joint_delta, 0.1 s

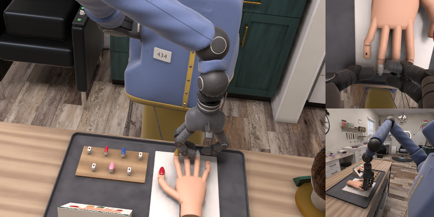R joints 134 7 -109 123 -55 29 -70, 507 132 51, 1 0 -100, 13 -99 0, 17, tips 0 -20 158, 15 19 160, -15 22 160. Torso joints 454. Base. Camera 1332 110 936, -74 -9 -66, -19 98 8

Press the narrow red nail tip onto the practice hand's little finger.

R520545508545508453509501t500499500i500501500m500499500 B500500500
